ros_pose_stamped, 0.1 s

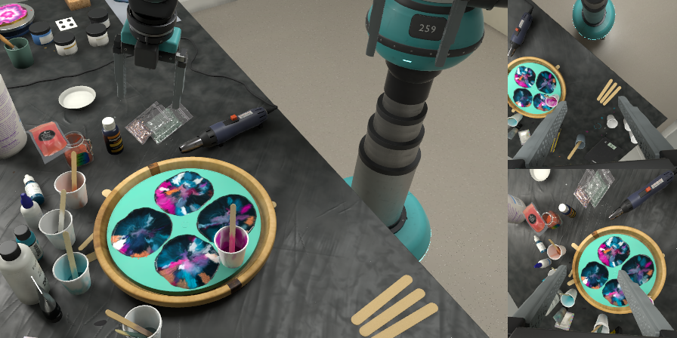R 411 -439 279, -6 -20 -98, -18 96 -19, 80. L 397 -50 429, 0 0 -100, 0 100 0, 80. Camera 1021 -92 825, -66 -18 -73, -27 96 0
right_pose: {position: {x: 0.4111, y: -0.4391, z: 0.2792}, orientation: {x: 0.088, y: -0.990, z: 0.099, w: 0.039}}
right_gripper: {position: 0.0800}
left_pose: {position: {x: 0.3974, y: -0.0498, z: 0.4288}, orientation: {x: 0.000, y: 1.000, z: 0.001, w: 0.001}}
left_gripper: {position: 0.0800}

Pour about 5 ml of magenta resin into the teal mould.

right_pose: {position: {x: 0.4426, y: -0.4309, z: 0.2726}, orientation: {x: 0.173, y: -0.966, z: 0.178, w: 0.078}}
left_pose: {position: {x: 0.3977, y: -0.0496, z: 0.4287}, orientation: {x: 0.000, y: 1.000, z: 0.000, w: 0.000}}
